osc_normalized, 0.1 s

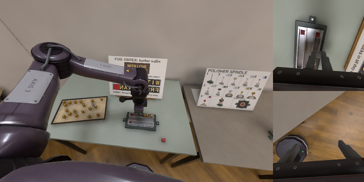R 223 -641 85, 0 0 -100, -39 -92 0, 110. L 453 66 95, 9 2 -100, 98 18 9, 16. Base. Head 11 49. Camera 131 12 654, 64 13 -75, 20 -98 0

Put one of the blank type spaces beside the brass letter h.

[0.000, 0.000, 0.000, 0.000, 0.000, 0.000, -1.00, -0.005, -0.052, -0.026, 0.009, -0.037, -0.044, 1.00, 0.000, 0.000, 0.000, 0.000, 0.000]
